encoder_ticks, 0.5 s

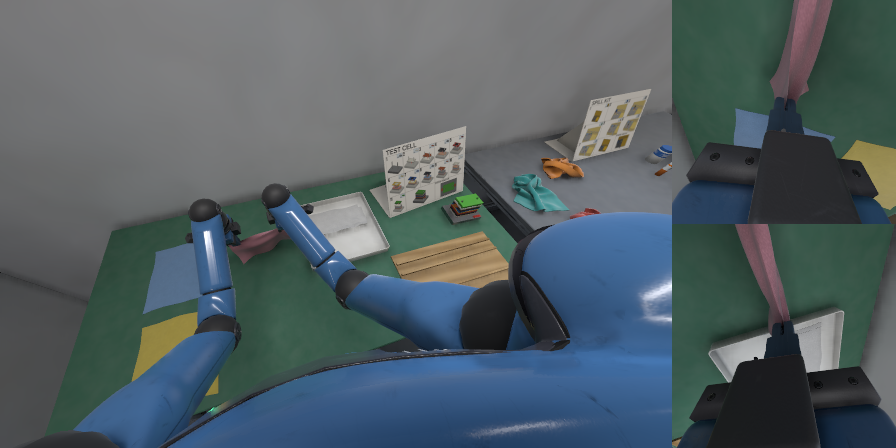R joints -26 29 85 -6 -100 -66, 603 14 945, 27 1 -96, 96 1 27, 2. L joints -1 24 89 1 -103 -89, 608 202 914, 17 -2 -99, -99 0 -17, 2. Torso joints 697. Base. Head -17 54. Camera 100 -21 1613, 55 -17 -81, -30 -95 0
1750,2382,3015,1975,915,1295,2,2034,2324,3055,2055,877,1038,2,697,0,0,2048,1851,2668

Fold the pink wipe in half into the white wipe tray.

1810,2308,3195,1951,895,1225,0,1971,2279,3229,2022,874,1089,0,697,0,0,2048,1851,2668
